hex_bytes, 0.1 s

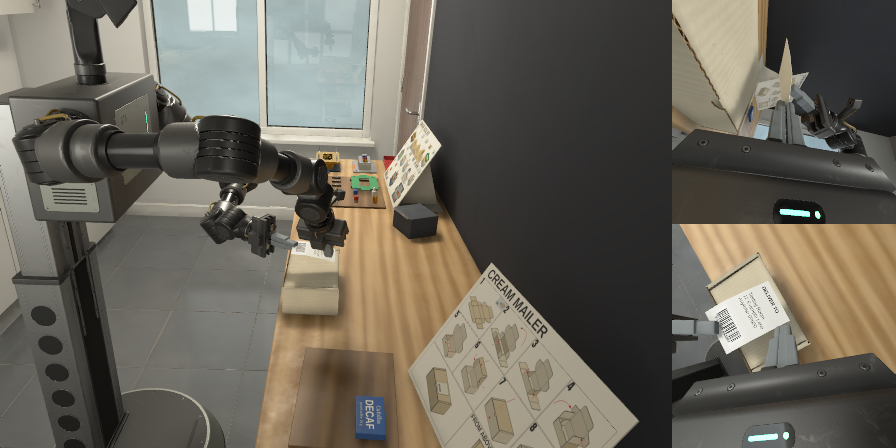R 5 580 1115, 17 85 50, 95 0 -32, 0. L -91 601 1185, 86 5 -51, 5 -100 -1, 0. Base. Camera 746, 2 41 91, 100 -4 0

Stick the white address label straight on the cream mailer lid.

8347D18D0800800800FFF80377D801800800800FFF800800800
